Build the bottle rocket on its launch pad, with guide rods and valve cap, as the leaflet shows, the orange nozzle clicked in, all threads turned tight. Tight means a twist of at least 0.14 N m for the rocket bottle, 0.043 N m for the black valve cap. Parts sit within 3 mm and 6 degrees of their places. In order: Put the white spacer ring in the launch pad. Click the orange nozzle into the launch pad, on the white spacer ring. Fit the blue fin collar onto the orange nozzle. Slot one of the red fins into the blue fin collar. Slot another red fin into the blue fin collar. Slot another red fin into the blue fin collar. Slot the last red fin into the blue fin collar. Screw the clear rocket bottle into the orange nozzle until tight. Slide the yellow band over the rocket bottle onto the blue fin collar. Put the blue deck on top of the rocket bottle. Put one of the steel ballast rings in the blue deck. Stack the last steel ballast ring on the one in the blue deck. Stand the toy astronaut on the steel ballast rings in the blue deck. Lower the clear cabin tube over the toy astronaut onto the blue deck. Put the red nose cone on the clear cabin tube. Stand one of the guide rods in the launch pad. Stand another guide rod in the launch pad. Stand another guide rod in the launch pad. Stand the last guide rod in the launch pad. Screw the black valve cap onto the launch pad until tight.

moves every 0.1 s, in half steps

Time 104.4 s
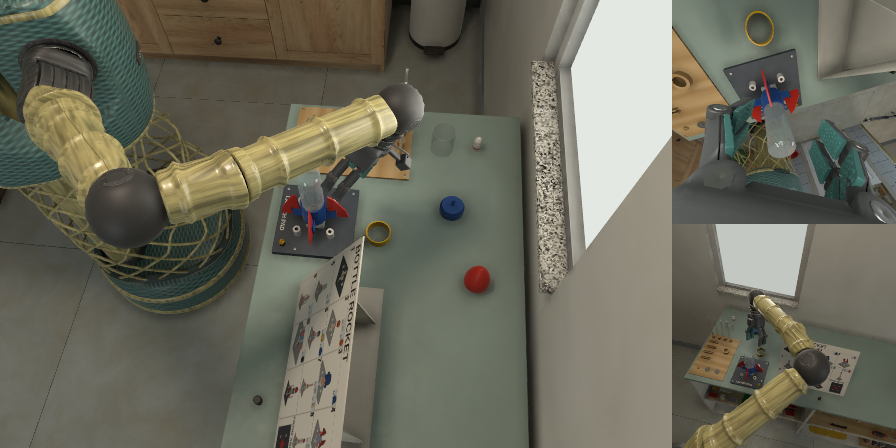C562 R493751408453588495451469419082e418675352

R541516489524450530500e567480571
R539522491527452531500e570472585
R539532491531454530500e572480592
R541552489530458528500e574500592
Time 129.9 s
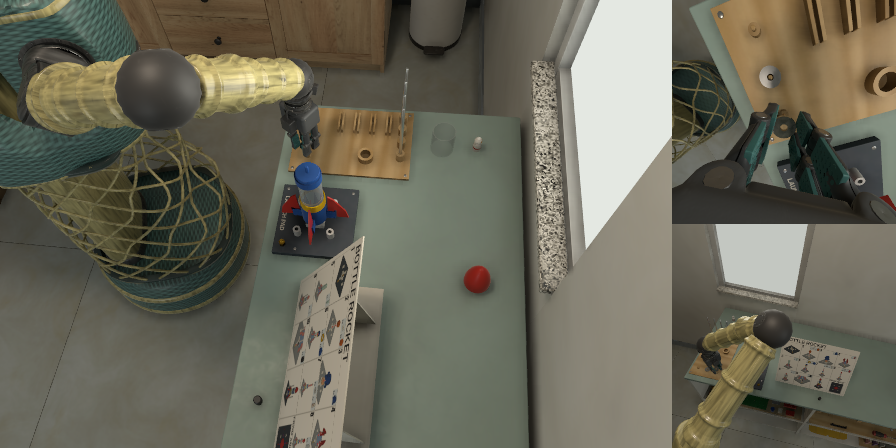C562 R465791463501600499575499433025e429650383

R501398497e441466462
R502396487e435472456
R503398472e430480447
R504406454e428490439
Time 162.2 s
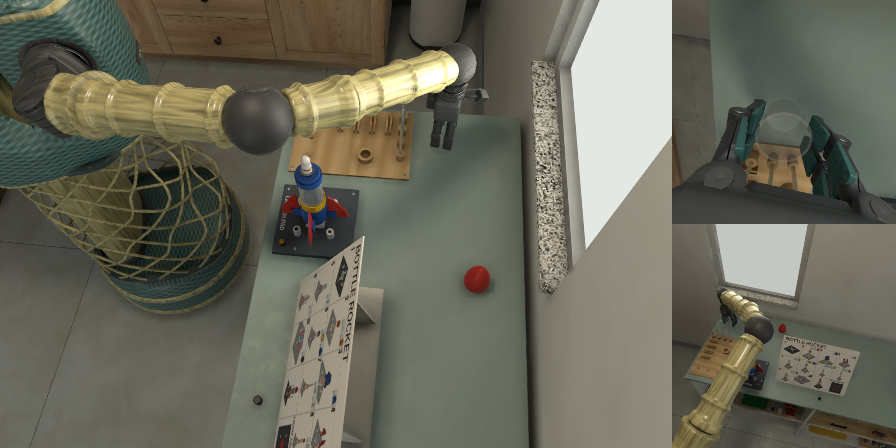C562 R551787462501600499473500404057e457687397

R473444418
R468442416
R460440423501498502500
R449438433e443474428
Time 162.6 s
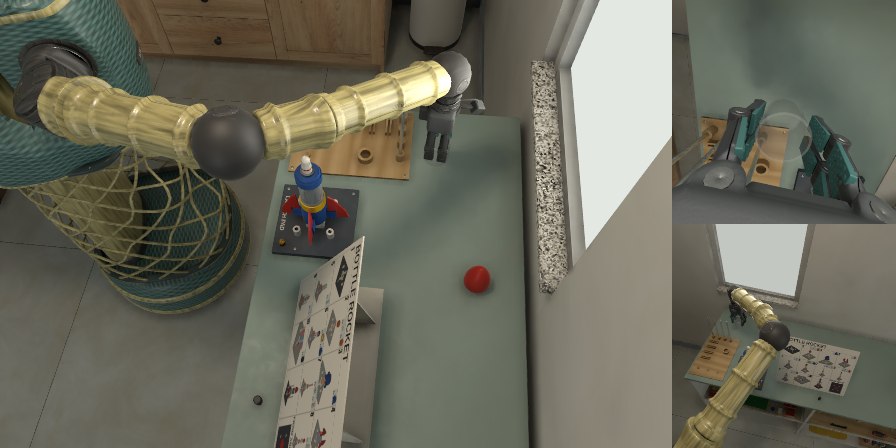C562 R544774444501600500474500403057e446681381

R441436441e439474429
R430436453e436474433
R423434464e435474437
R419434470e435476441
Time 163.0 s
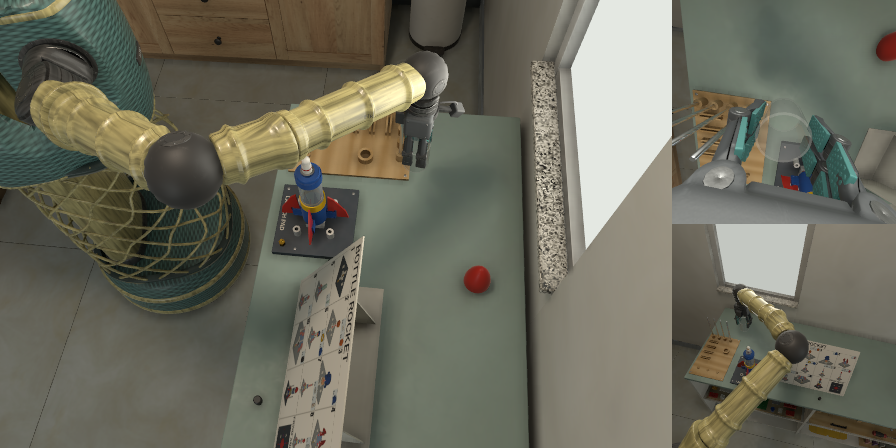C562 R529760433502600500474500403057e432675365

R418434474e433480444
R417436477e434486446
R417436477e435492448
R416436475e433496450
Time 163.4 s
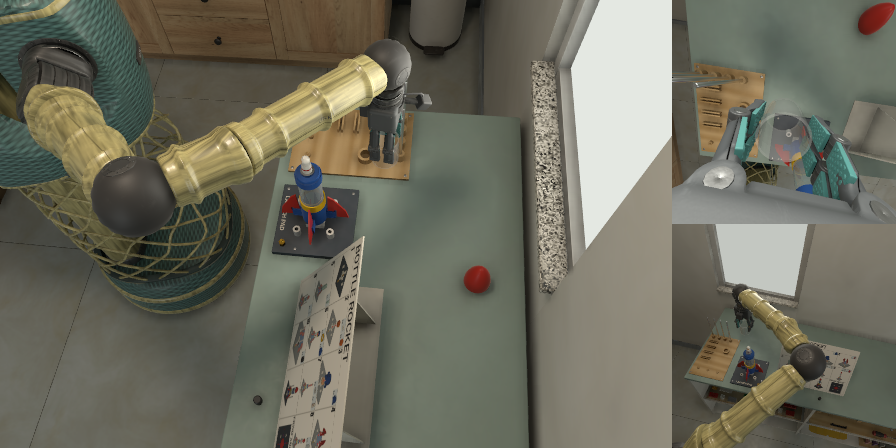C562 R511746427502600500474500403057e417672352

R418436474e434500452
R419436476e436506453
R417436477e437510455
R417436477e438514457
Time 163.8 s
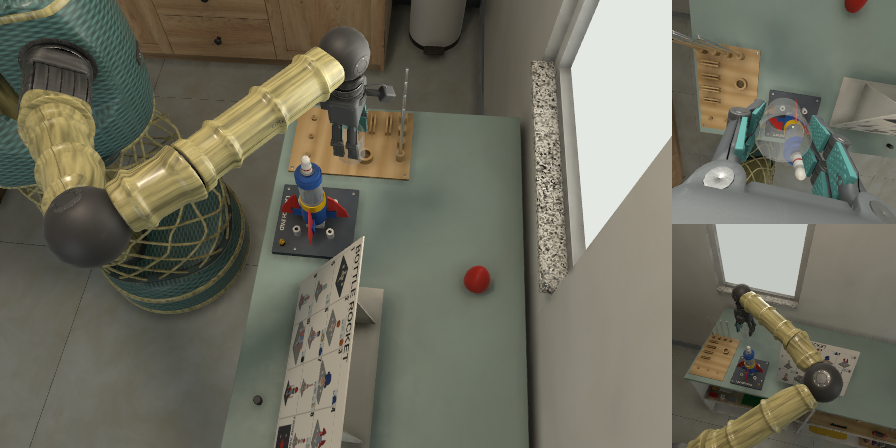C562 R493733421502600500474500403057e402674341

R419436476e441518460
R419440476e444522464
R424448479e451524467
R447480486
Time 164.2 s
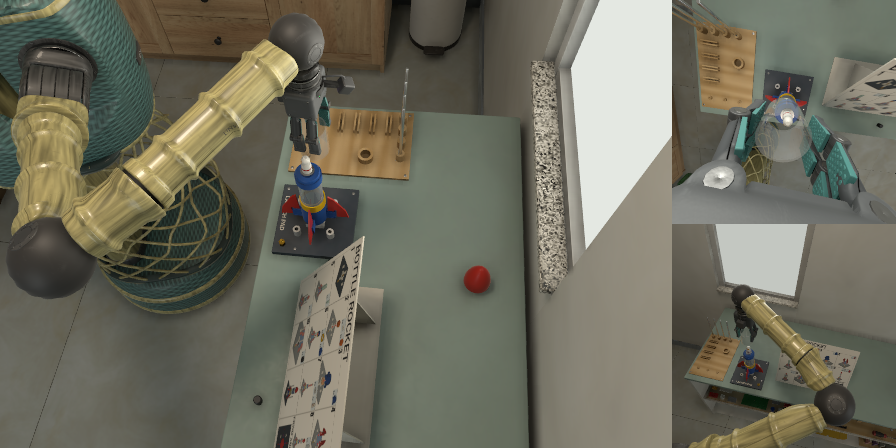C562 R476720416502600500474501404057e389680333

R472516492
R491540497
R498546501
R499546503
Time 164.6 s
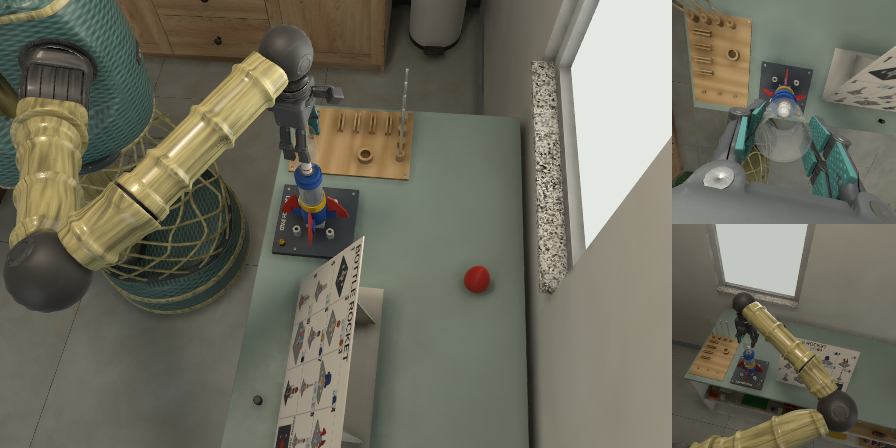C562 R472726415500600500474500404057e387684330

R499544503
R500540500
R500534500
R501522502
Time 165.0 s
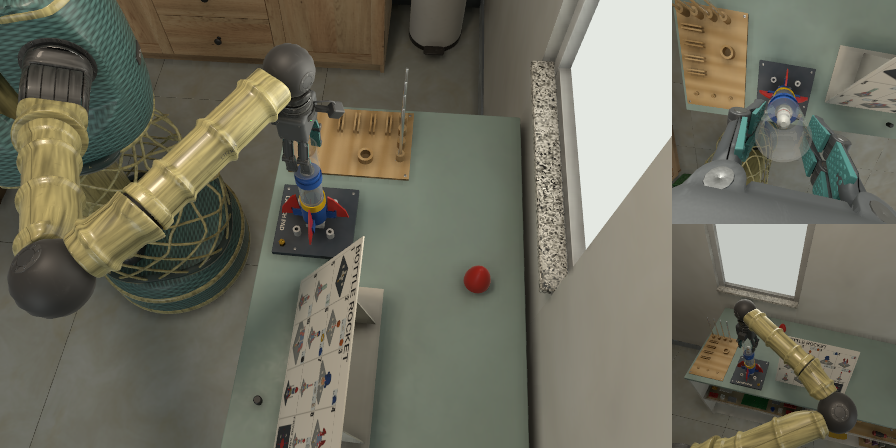C562 R472736415500600500474500404057e387687329

R499510503
R499504503
hold
hold
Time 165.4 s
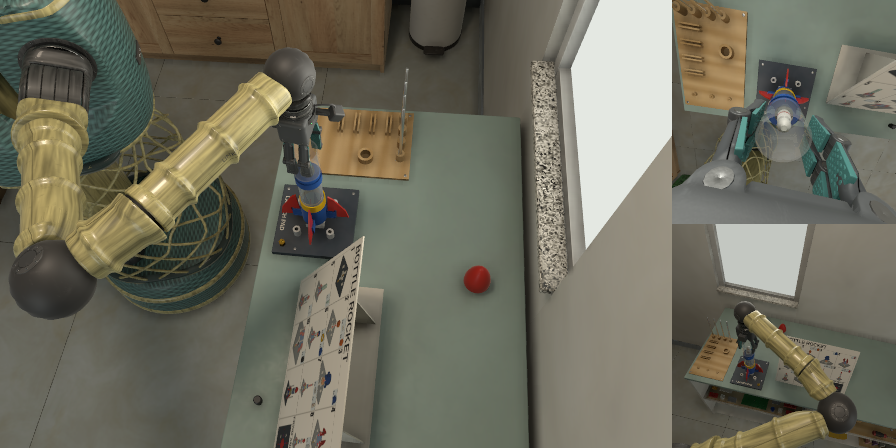C562 R472737415500600500474500404057e387688329

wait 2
R498500501
R500504500
R501508502497500499500
R501510502
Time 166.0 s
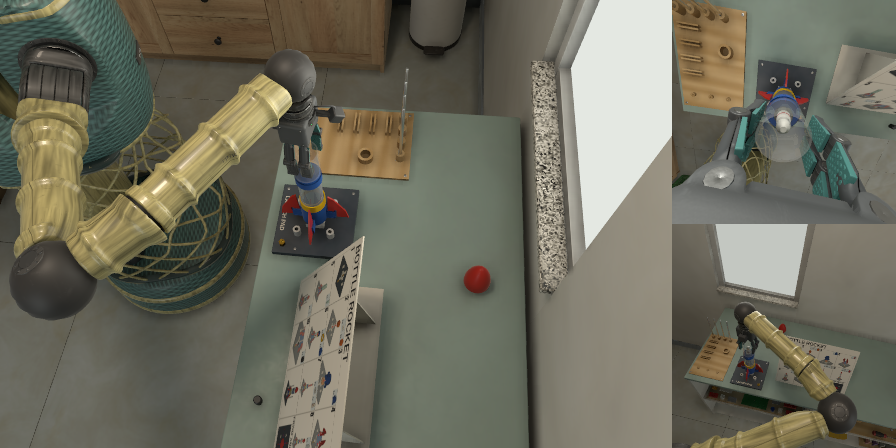C562 R472738414500600500474500404057e387688329

R501510502
R500508500
R498506501
R498506501
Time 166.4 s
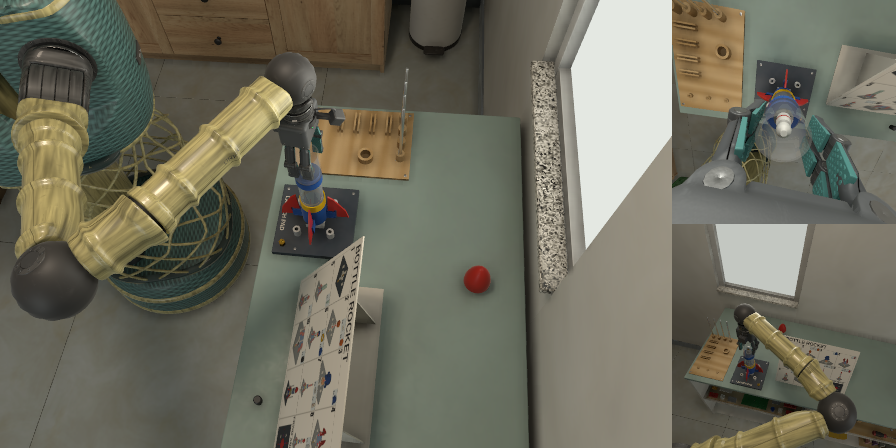C562 R473740414501600499474499404057e388688329

hold
hold
hold
R500500500500500500510
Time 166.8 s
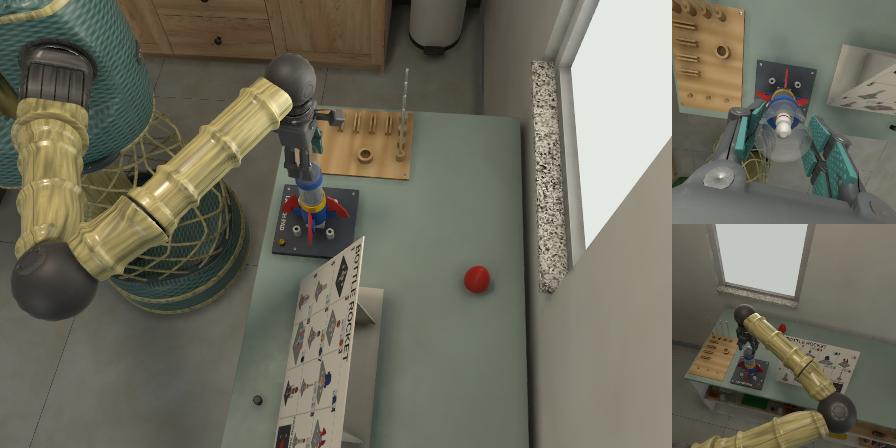C562 R472741414501600499474499404057e387689329

hold
R499500503500500500515
hold
R499496503e502506499
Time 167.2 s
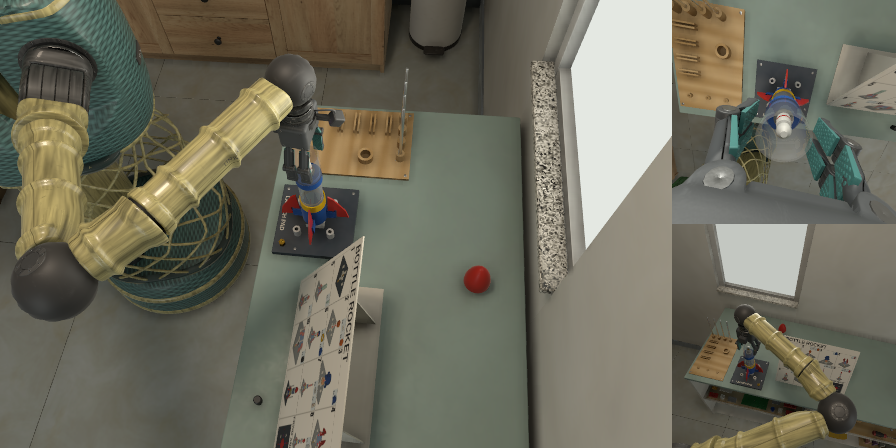C562 R472741415501600499474499404072e387689329

R500482500
R500464500
R503448501
R511446501500500500510
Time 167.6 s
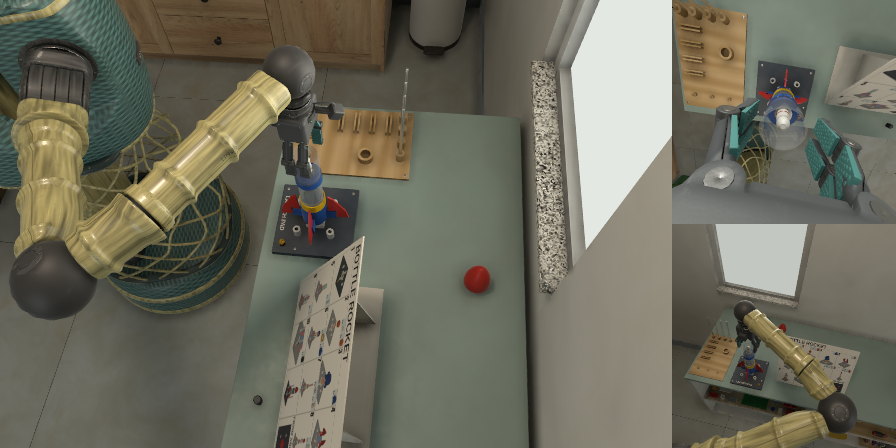C562 R472736414501600499474499404072e387687329

R536472495
R565506487
R584530481e542484524
R592540480e549490526
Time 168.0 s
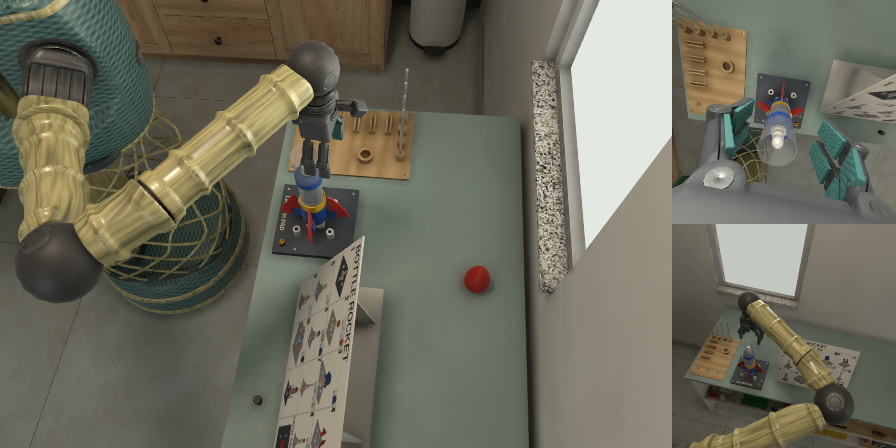C562 R485733412500600499474499403082e393682334

R596546479
R594546478
R593546476
R592546472e553498533
